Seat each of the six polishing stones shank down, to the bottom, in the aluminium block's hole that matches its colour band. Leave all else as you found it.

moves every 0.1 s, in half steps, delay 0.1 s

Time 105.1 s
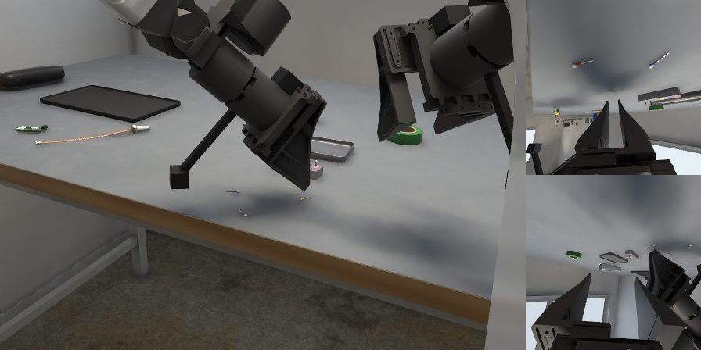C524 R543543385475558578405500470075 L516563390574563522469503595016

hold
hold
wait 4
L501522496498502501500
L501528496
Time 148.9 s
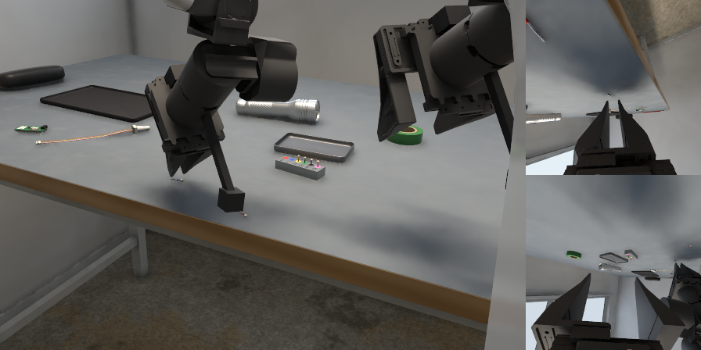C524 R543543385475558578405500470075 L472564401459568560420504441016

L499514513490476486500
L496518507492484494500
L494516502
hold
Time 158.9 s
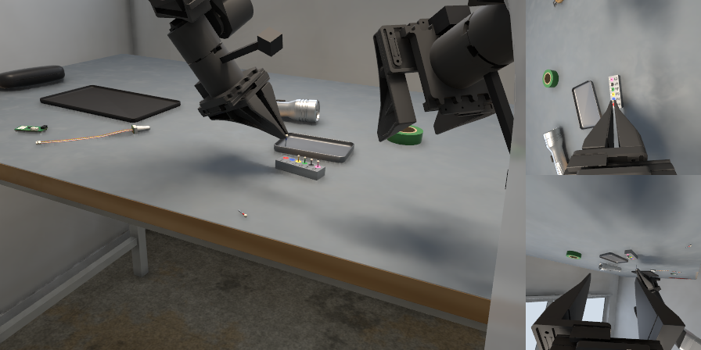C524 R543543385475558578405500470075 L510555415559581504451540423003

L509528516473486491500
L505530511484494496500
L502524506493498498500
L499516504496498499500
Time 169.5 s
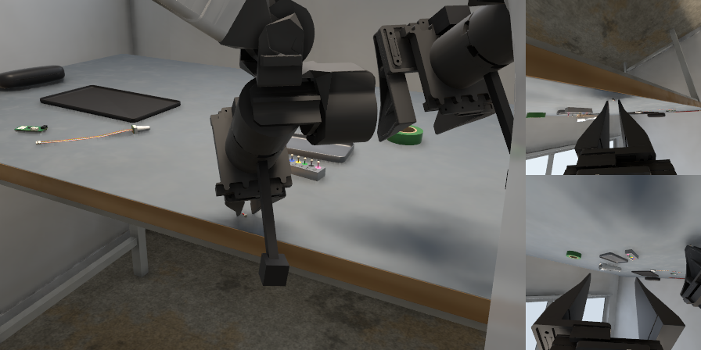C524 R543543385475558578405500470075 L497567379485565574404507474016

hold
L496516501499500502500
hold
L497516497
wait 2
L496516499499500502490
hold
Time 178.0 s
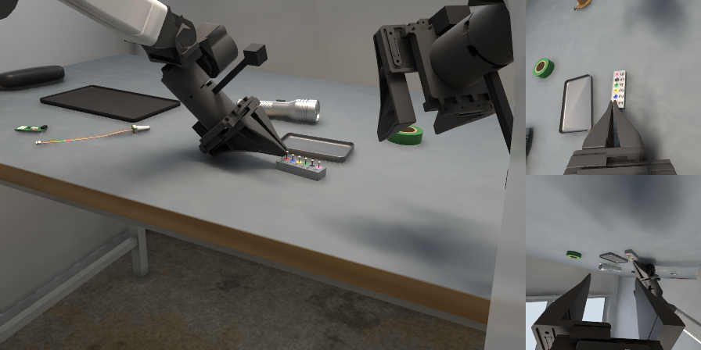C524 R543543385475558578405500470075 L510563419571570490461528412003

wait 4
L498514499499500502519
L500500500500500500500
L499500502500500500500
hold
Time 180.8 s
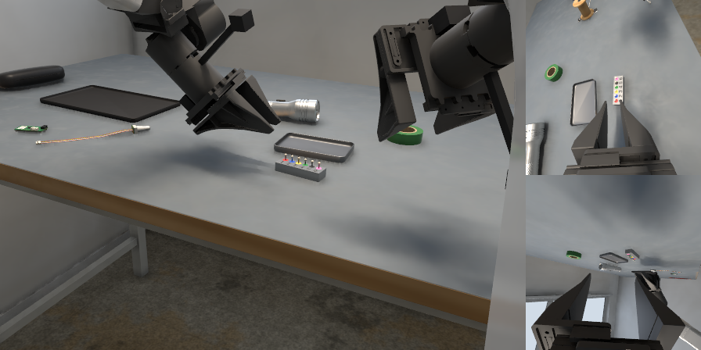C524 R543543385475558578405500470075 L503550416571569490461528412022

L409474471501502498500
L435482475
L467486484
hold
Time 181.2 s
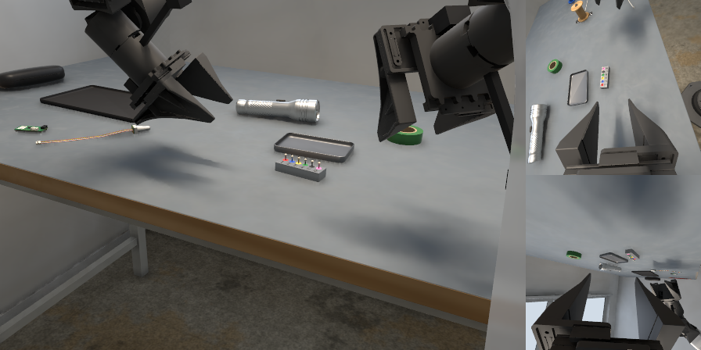C524 R543543385475558578405500470075 L486545411571569490461528413050

L496484501
hold
hold
hold
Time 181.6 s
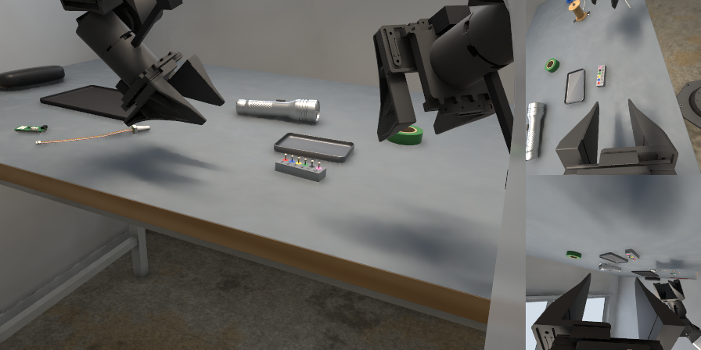C524 R543543385475558578405500470075 L484546411571570490461528412050

hold
hold
hold
hold
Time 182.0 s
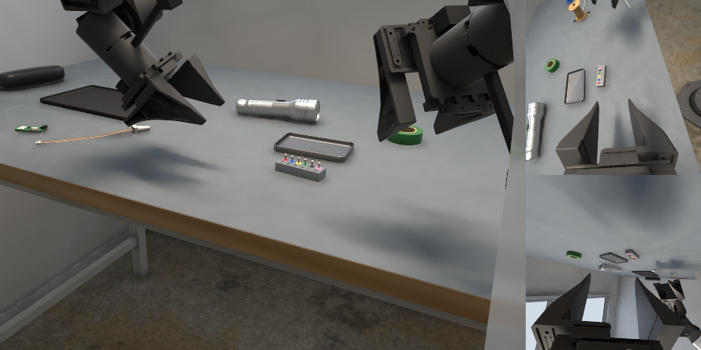C524 R543543385475558578405500470075 L484546411571570490461528412050

hold
hold
hold
hold
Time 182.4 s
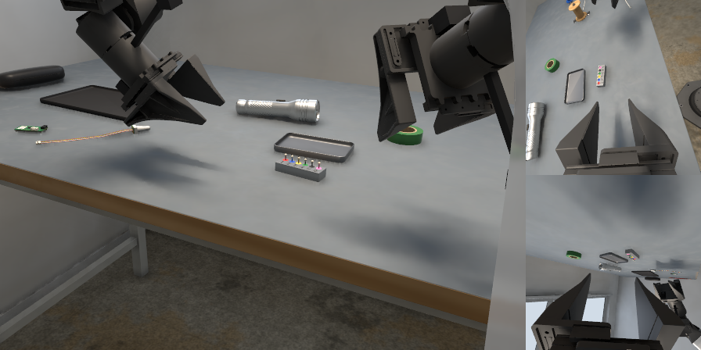C524 R543543385475558578405500470075 L484546411571570490461528412050

done
